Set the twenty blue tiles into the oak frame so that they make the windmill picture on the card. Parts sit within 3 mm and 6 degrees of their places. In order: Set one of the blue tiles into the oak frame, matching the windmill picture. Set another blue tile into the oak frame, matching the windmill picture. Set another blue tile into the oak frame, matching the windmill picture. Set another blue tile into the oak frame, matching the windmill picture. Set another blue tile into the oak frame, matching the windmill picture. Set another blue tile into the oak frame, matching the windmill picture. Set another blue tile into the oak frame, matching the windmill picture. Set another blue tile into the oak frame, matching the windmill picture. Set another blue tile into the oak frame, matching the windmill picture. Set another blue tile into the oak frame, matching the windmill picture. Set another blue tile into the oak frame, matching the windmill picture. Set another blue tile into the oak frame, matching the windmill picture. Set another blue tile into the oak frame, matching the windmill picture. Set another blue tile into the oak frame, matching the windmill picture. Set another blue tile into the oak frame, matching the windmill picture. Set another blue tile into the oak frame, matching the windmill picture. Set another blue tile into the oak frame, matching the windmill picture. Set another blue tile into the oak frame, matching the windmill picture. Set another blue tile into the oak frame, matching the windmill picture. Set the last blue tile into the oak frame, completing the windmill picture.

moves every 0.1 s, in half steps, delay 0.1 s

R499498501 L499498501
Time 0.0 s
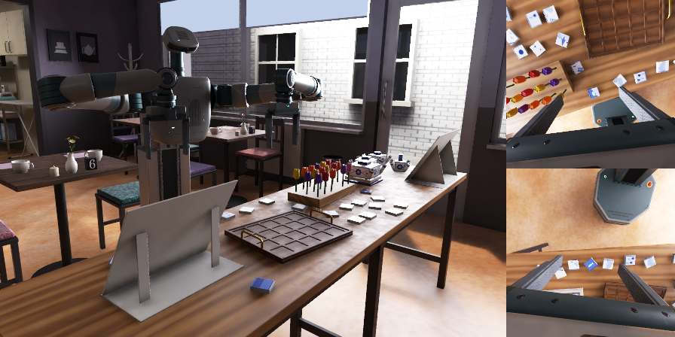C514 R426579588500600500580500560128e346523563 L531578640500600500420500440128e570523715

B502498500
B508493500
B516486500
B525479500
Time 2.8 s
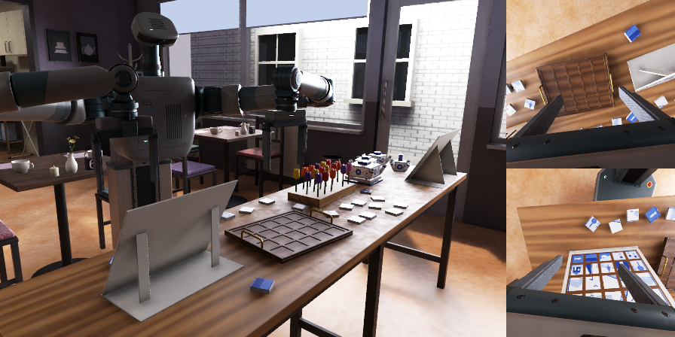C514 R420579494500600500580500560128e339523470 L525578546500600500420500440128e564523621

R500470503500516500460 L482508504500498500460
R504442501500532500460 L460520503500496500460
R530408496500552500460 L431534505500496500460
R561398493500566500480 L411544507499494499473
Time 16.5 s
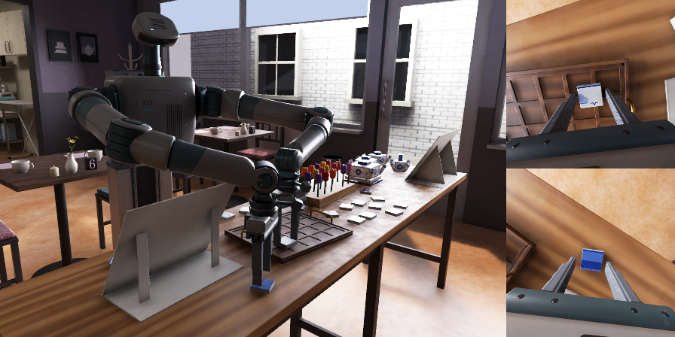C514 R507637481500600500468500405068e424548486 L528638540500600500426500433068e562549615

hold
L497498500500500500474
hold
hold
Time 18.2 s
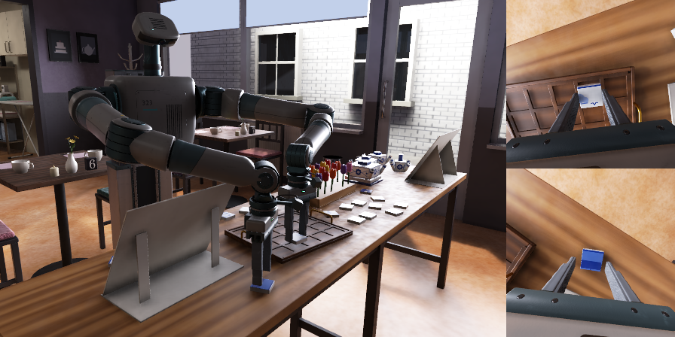C514 R507637481500600500468500405068e424548486 L535635539500600500423500436051e563546617

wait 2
R499520499 L496510501497500514500
R500538497 L496520501493500524500
R500538497 L504522499493500524500
R501520499 L510514499496500510500
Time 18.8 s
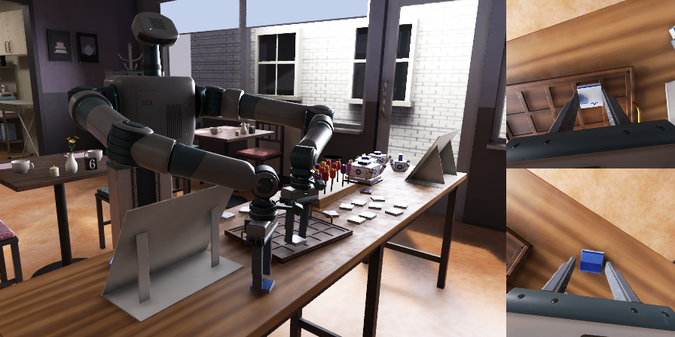C514 R507641481500600500468500405068e424550487 L535637539492600498424492436051e563548619

L508508497501500490500
L500508500507500476500
L497508500507500476500
hold
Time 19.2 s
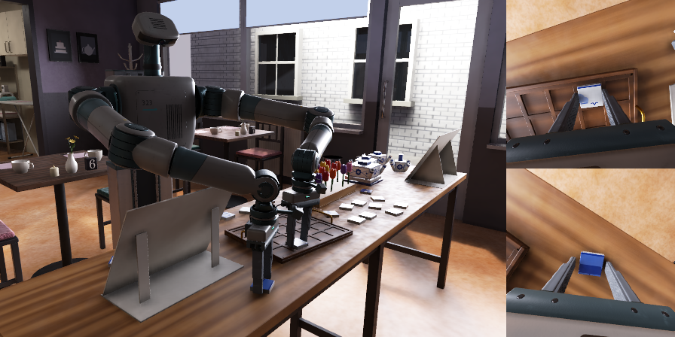C514 R507642481500600500468500405068e425551487 L536639539496600499423496436051e563549619

hold
R497498503500500500474
hold
hold
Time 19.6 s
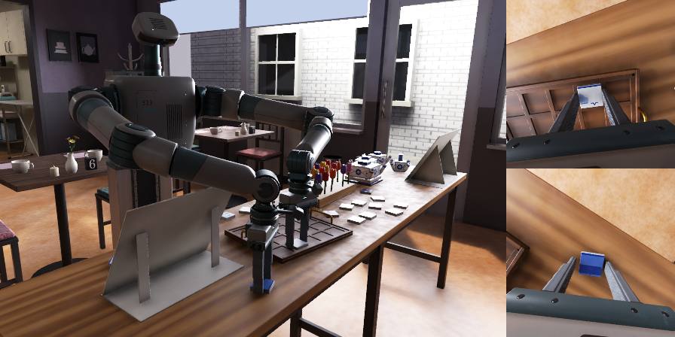C514 R507642481500600500468500405053e425551488 L536640538500600500423499436051e562549617

R497498500
hold
hold
L499500501501500499517
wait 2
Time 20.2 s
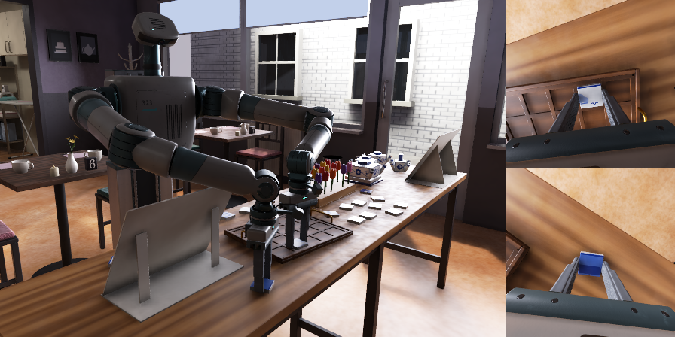C514 R507642481500600500468500405051e425551487 L536640538500600500423500436051e562549617

hold
R497486500 L497486500
R497466500 L497464500
R506444508 L510446516500498500500
R517428525 L531440548e517466554
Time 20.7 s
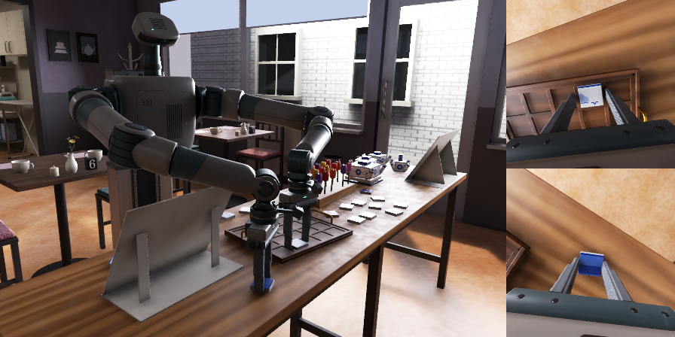C514 R507641481500600500468500405051e425550487 L536638539500600500423500436068e562548616

R531420545 L557452587500496500500e523468593
R541416561 L577464616500494500500e523470622
R543418576500490500500 L587478631500492500500e518478639
R533428589500468500500 L591484635500490500500e509486644
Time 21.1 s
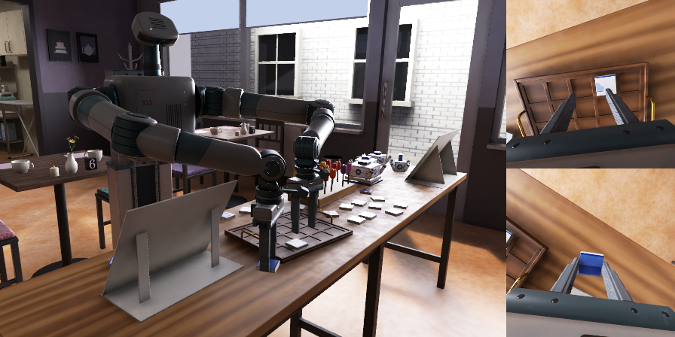C514 R512628487500600500468500405051e428543488 L544630550500600500425500434068e566543630

R519448603500442500500 L591488635500492500500e501486641
R501474613500416500500 L590492637501492499500
R488494620500402500500 L590494637501492499500
R481508622501394501500 L591496638503492500500
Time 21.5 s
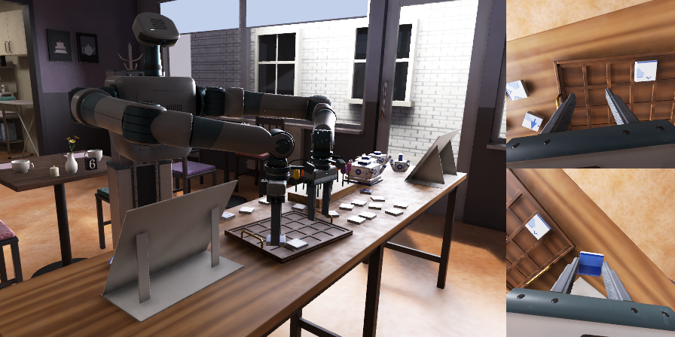C514 R517619503500600499495499400051e433538492 L560628573500600499428500431068e567540655

R478514622501392501500 L593498637501492501500
R478516622503392500500 L593500637500492500500
R477516623503392500500 L591502638501490499500
R475516622503392500500 L591504638501490499500
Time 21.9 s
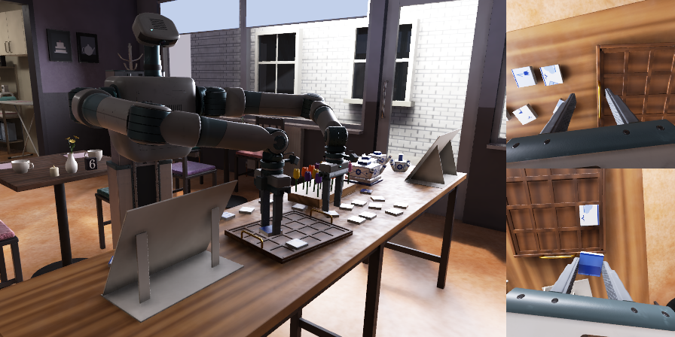C514 R514621523500600499555499416051e435538494 L576628596499600500431499427068e562539677

R475514622500392500500 L591504638501492499500
R477516620500392500500 L593506637501492499500
R478514622500392500500 L593508637501492499500
R478516622501390501500 L593512637501492499500
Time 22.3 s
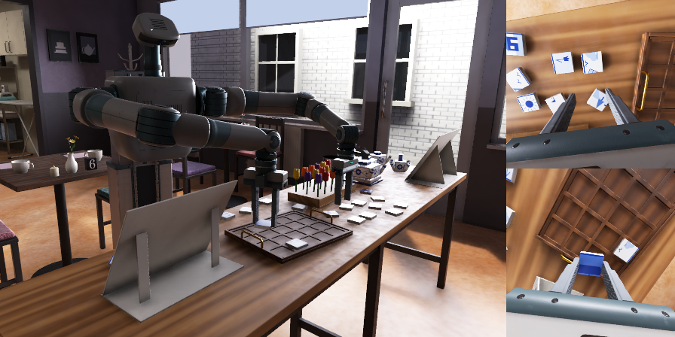C514 R510624544500600500594499466051e440540498 L592629619499600500435499424068e556538693

R478522619501390501500 L591516635500492497500
R476534615501392501500 L591520635500492497500
R479542598500402500500 L580524621500492497500
R485544575501418499500 L561528594501492499500
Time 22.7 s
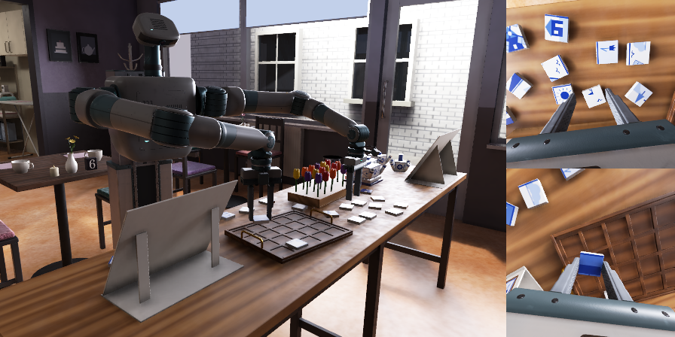C514 R507628564500600500596500529051e447542507 L608632642499600500439499421068e552537700

R490534547501444499500 L538524558
R492518523501470499500 L519516527
L506504508
R496498501500498500500
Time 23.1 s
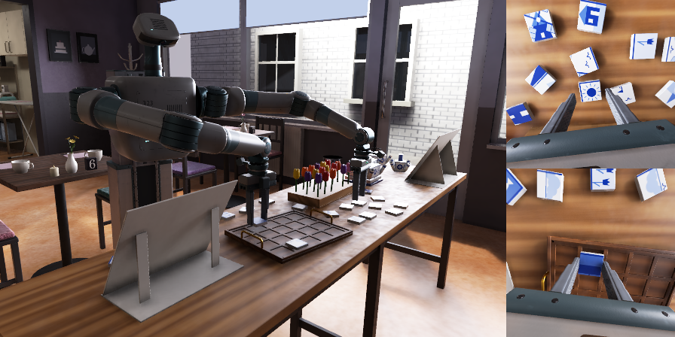C514 R505635574500600500577500563051e451546512 L617637654499600500441499419068e552538700

hold
hold
R500510500487500507500 L499518496500502500500
R501520501475500511500 L499536493
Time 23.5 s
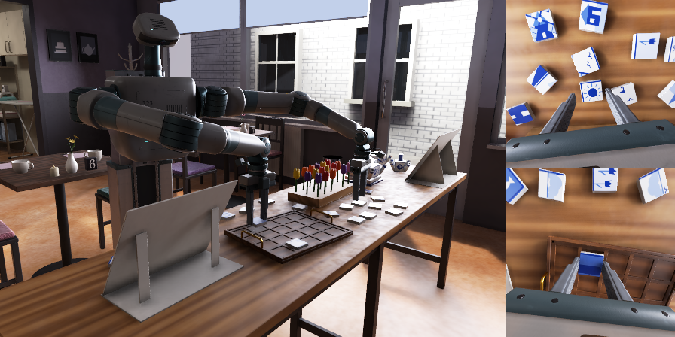C514 R505635575500600500577500564051e451546512 L618637655500600500441500419068e552538700

R501522510 L499538493
R501514516489500503500
R497508511508500494500
R497508506524500487500
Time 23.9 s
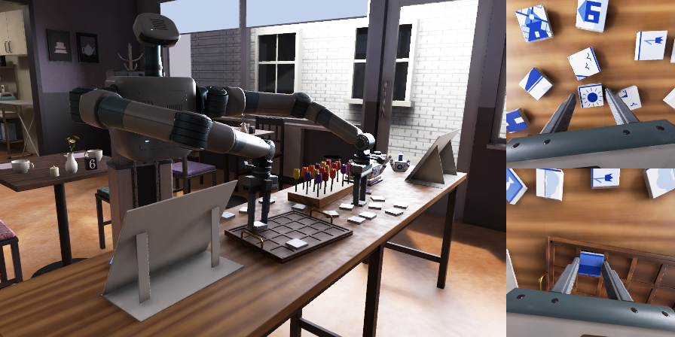C514 R506638575494599489577512563051e456546521 L618643654499600500441500419068e554539698

R497508503
R497504503514498494500
hold
L499498504499500499474
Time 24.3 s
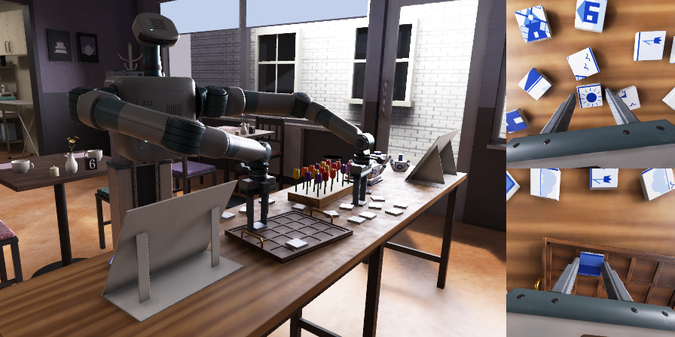C514 R506639576500600499577501564051e452549514 L618642653500600500441500419068e553539698

hold
L497496500
hold
hold
